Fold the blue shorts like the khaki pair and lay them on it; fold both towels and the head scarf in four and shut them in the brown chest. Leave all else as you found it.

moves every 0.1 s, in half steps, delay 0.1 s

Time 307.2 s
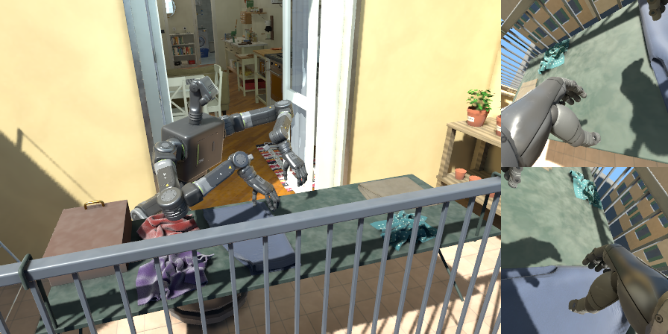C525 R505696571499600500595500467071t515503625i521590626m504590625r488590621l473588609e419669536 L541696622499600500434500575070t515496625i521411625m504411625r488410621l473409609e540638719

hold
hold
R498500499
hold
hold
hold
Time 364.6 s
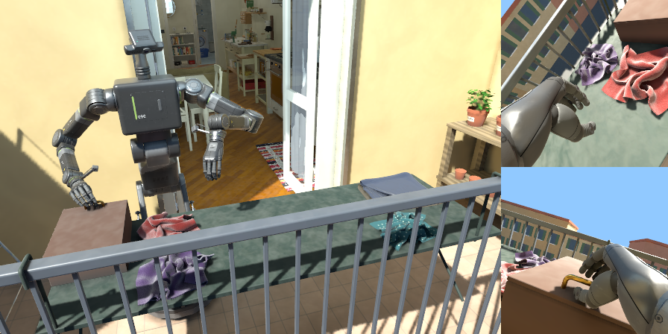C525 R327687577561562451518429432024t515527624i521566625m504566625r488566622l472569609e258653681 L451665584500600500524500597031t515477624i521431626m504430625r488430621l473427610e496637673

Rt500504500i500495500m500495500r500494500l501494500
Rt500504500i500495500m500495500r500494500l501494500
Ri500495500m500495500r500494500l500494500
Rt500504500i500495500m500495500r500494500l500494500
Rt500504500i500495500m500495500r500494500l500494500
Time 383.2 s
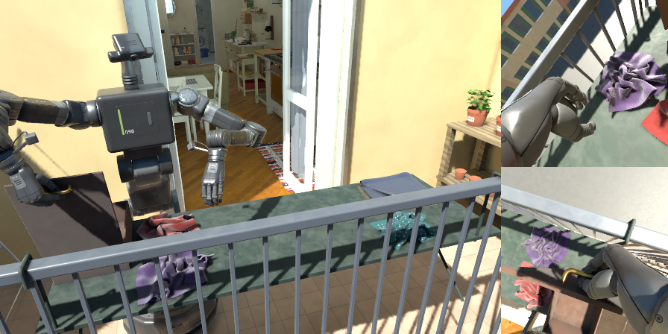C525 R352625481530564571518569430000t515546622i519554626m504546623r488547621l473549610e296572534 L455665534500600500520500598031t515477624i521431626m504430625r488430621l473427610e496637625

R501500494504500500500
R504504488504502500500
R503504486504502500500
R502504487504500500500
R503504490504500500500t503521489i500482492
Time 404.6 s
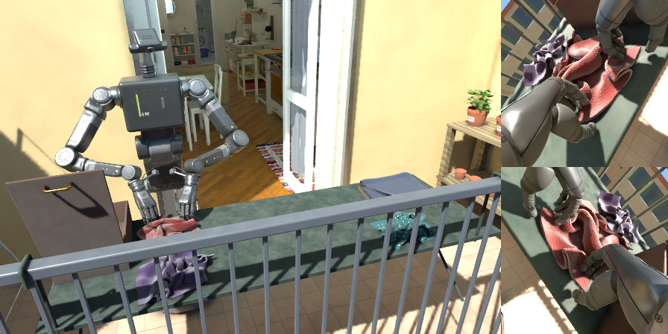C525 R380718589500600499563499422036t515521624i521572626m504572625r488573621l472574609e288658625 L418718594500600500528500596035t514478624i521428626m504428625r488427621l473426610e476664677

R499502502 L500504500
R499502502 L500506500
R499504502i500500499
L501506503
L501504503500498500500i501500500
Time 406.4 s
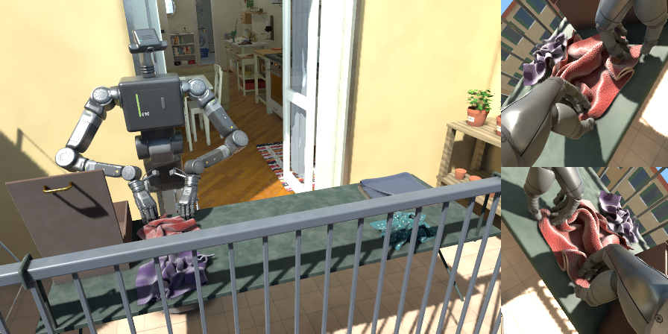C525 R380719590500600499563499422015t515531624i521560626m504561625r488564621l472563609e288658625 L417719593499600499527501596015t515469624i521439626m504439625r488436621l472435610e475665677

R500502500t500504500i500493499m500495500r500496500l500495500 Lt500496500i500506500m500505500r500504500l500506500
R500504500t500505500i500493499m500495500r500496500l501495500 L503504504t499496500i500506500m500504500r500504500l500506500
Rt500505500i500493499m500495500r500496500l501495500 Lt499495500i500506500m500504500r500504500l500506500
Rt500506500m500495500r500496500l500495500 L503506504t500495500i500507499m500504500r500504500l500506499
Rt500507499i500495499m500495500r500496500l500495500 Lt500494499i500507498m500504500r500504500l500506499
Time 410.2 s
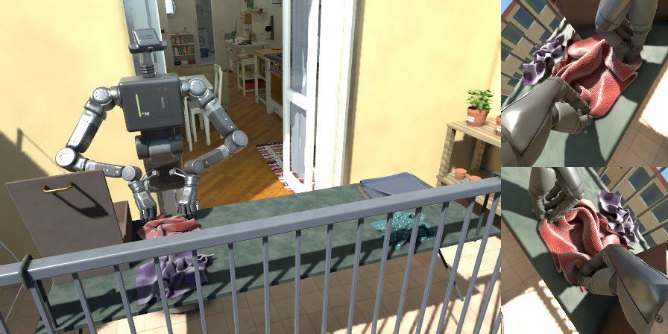C525 R380719590500600499563500422000t514545625i522551626m504547625r488547621l472549609e288658625 L418719594500600500527500596000t514463625i518447626m504448626r488453622l473451609e476664677

R500466500 L506466501
R500460500 L506460501
R500462500 L504462502
R500470500 L504470502
R500478500 L504476502
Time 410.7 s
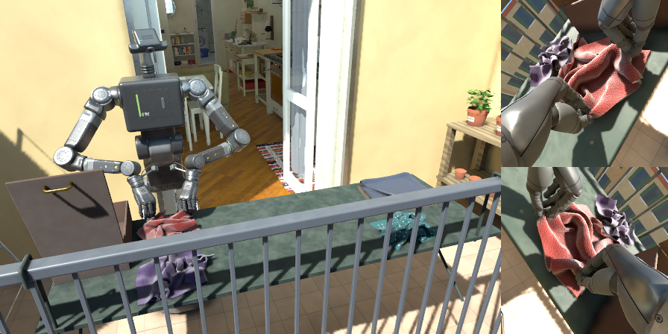C525 R380711589500600499563500422000t514545625i522551626m504547625r488547621l472549609e287656623 L419711594500600500527500596000t514463625i518447626m504448626r488453622l473451609e478662677

R499488502t501499500i499499500m500503500r500504500l500502500
Rt501498500l500504500
hold
Rt500501499
hold
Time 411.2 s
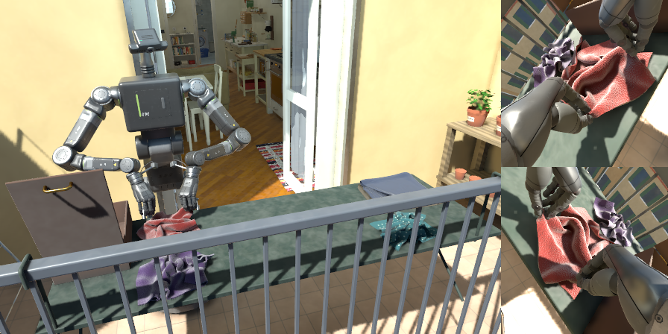C525 R380709590500600499563500422000t515542625i521552626m504550625r488551621l472553609e287655623 L420709594500600500527500596000t514463625i518447626m504448626r488453622l473451609e479662676

hold
Rt500503499
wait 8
Ri500498499
hold
hold
Rm500499500
R500496500t500500499i499500500m500502500r500503501l500502501 L506498501
R499492502t500489501i501511502m500508501r499513501l499510501 L517498502
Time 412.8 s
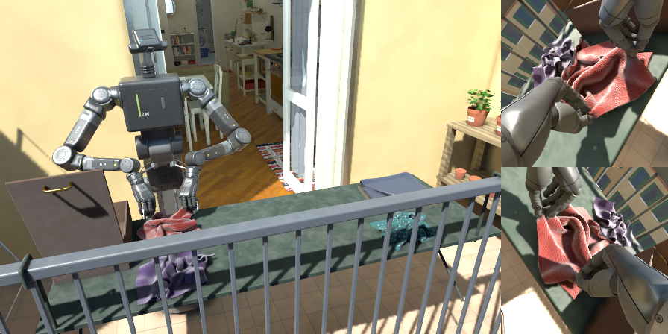C525 R380709590500600499563500422000t514543625i522552626m504550625r488551621l472553609e287655623 L419709594500600500527500596000t514463625i518447626m504448626r488453622l473451609e479661677

R499488502500502500500t500477500i501520501m499526502r500523501l499519501 L534498504500498500500
R499484502500506500500t500474500i500525500m500527501r500519500l501520500 L549500504500494500500
R499480502500506500500i499517498m500519499r501510499l501516499 L558500504500494500500
R499480502500506500500t501491499r500508499l501510499 L561500503500494500500
R497480501500506500500l501506499 L561500503500494500500
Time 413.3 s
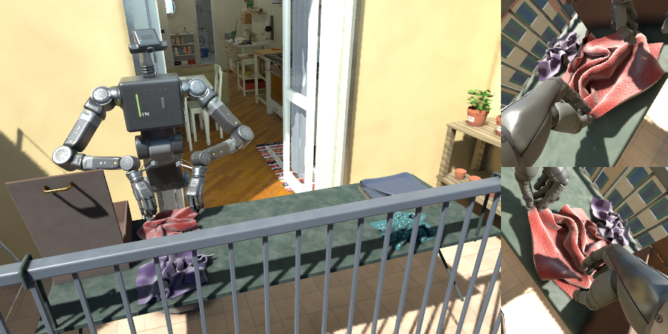C525 R380706590500600500560500420045t514517624i521577626m504577626r488573622l472576610e287655623 L430709595500600500524500597000t514463625i518447626m504448626r488453622l473451609e485658681

R497482501500506500500 L561502503500494500500
R499480502500506500500 L561504503501494498500
R499480502502506501500 L562502502501494498500
R500480500500506500500 L561502499500494500500
R500482500500506500500 L562504497500492500500
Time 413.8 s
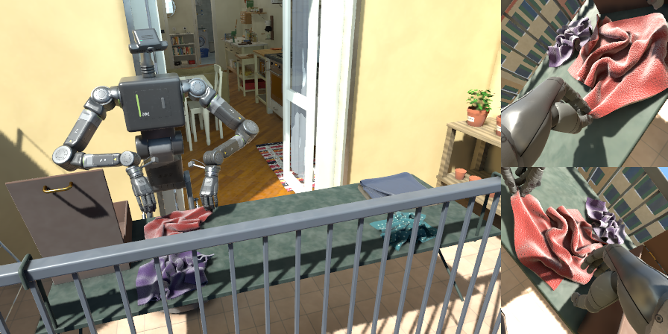C525 R380702590500600500556500417047t515516624i521578625m504578625r487578622l473580609e287654622 L445710595500600500519500598000t514463625i518447626m504448626r488453622l473451609e491653686

R502482501500506500500e504494491 L560504496500492500500
R502482501500506500500 L559504494500494500500
R503482499500506500500 L559504489498494499500
R503482499500506500500 L557506488500494500500
R503484499500506500500 L552504490500494500500e512482499
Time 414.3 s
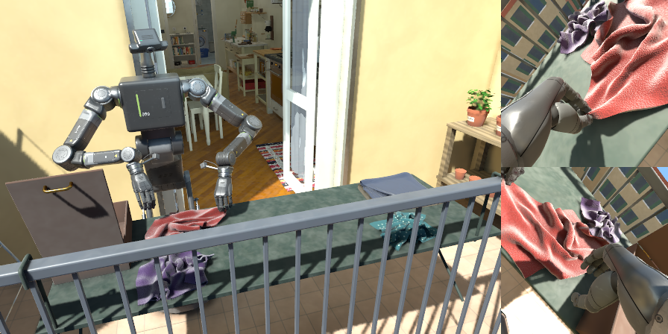C525 R381698590500600500552500414047t515516624i521578625m504578625r487578622l473580609e289654620 L460712593500600500514500599000t514463625i518447626m504448626r488453622l473451609e495649688

R501486498 L542502492500494500500e510484498
R498492499500504500500 L525500495
L512500499
R499498502
hold
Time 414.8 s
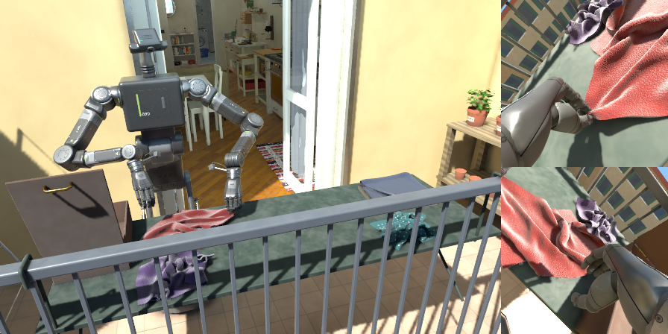C525 R381696589500600500549500413047t515516624i521578625m504578625r487578622l473580609e290654620 L468713592500600500510500599000t514463625i518447626m504448626r488453622l473451609e496647688

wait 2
L498498499
R502500501501496498500t500498500i500502500m500503500r500503500l500503500 L499498497
R507500504501490498500 L502498492
R513500504500482500500i500502500m500502500r500502500 L505498485500502500500
R521500506500474500500 L509498478
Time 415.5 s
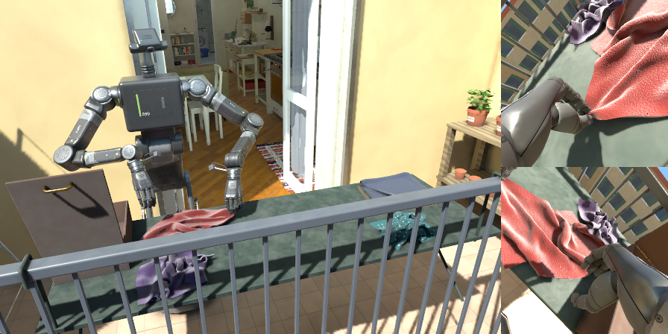C525 R382696590500600500552500415051t515514624i521579625m504580625r487581622l473583609e290653619 L468713591500600500511500599000t514463625i518447626m504448626r488453622l473451609e496647687

R528502507500470500500 L511498474498504499500
R530502508500468500500 L510500471
R530502511498468499500 L510500471500504500500
R529500510499466497500 L512500472500504500500
R529502510501468498500 L511500474
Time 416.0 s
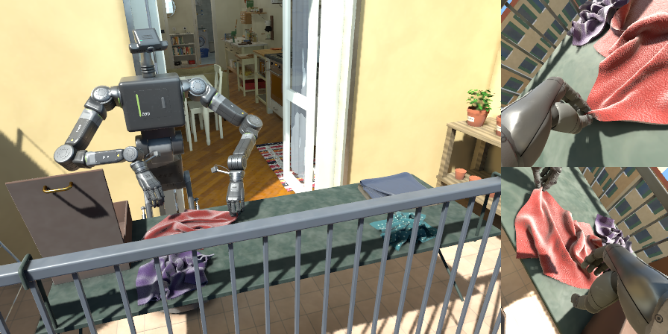C525 R389696592500600500573500431051t515514624i521580625m504580625r487581622l473583609e293651616 L471713584500600500514500599000t514463625i518447626m504448626r488453622l473451609e494647681

R530500508500468500500 L511500474501502498500
R530502511500468500500 L512498472501504498500
R530502508500468500500 L512498472
R529502510501468498500 L512498472498504499500
R529502510501468498500 L511500474
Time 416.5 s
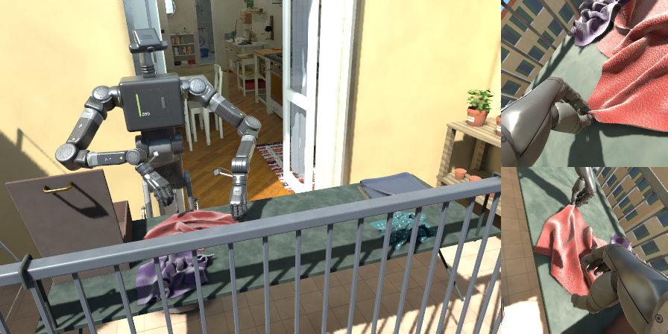C525 R397697593500600500589500454051t515514624i521580625m504580625r487581622l473583609e297649612 L474714577500600500516500599000t514463625i518447626m504448626r488453622l473451609e492647675

R527500509501470498500e519484480 L510498476498504499500
R519500507498476499500e518484482 L507498481500502500500
R512498504498484499500 L504498488500502500500
hold
hold
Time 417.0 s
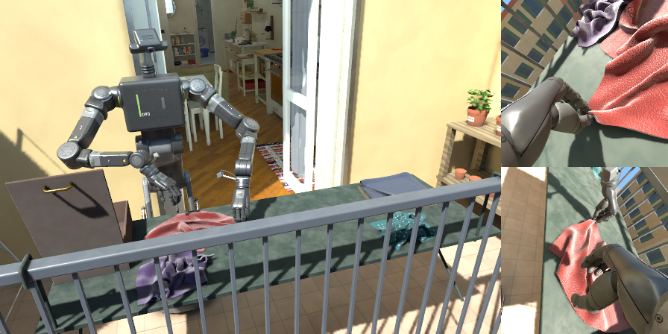C525 R403698595500600500596499473051t515514624i521580625m504580625r487581622l473583609e301646609 L477714572500600500519500598000t514463625i518447626m504448626r488453622l473451609e490647671

hold
hold
hold
L497498501
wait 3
R510500507
R523502512500502500500
R541508516
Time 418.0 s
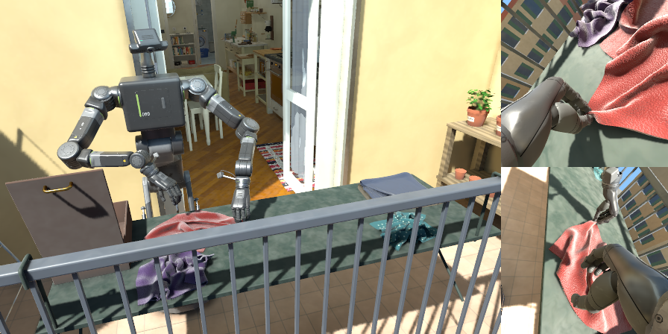C525 R404698595501600500596499473051t515514624i521580625m504580625r487581622l473583609e303647609 L476714572500600500519500598000t514463625i518447626m504448626r488453622l473451609e490647671

R553512520500502500500
R559518520500502500500
R557520520500504500500
R555524519
R553526520500504500500
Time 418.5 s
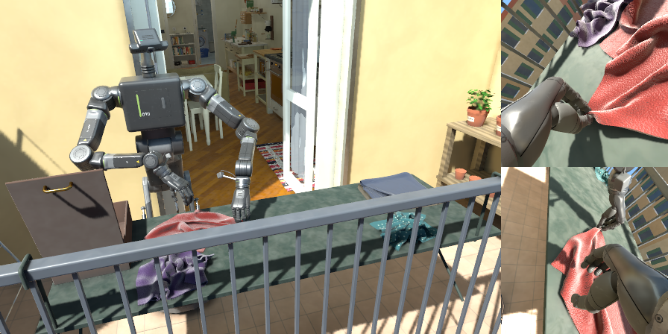C525 R417702600500600500596500471051t515514624i521580625m504580625r487581622l473583609e317652610 L477714572500600500519500598000t514463625i518447626m504448626r488453622l473451609e490647671

R551532519
R548534515
R547540514
R541542512
R531538509
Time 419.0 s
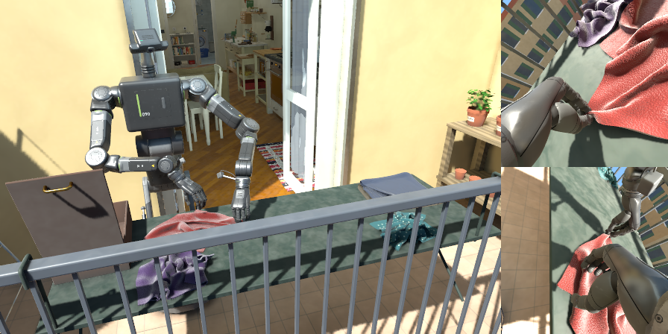C525 R430712604500600501595501469051t515514624i521580625m504580625r487581622l473583609e330656615 L476714572500600500519500598000t514463625i518447626m504448626r488453622l473451609e490647671

R520528505
R509516504
hold
hold
hold
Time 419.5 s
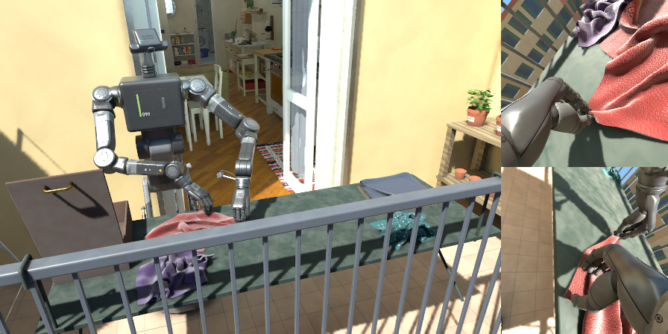C525 R434717604500600501595500469051t515514624i521580625m504580625r487581622l473583609e333658617 L476714572500600500519500598000t514463625i518447626m504448626r488453622l473451609e490647671

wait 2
R497500501
R497502501
R497504501
R499504502
R499506502
R499506502
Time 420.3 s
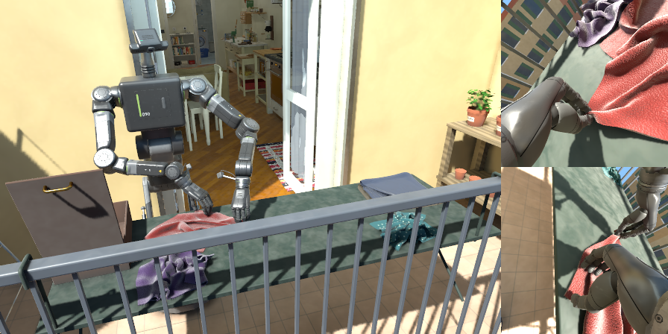C525 R434718604500600500595500469051t515514624i521580625m504580625r487581622l473583609e333658617 L476714572500600500519500598000t514463625i518447626m504448626r488453622l473451609e490647671

R497506501
hold
R497504501
hold
hold
R496504503m500502501
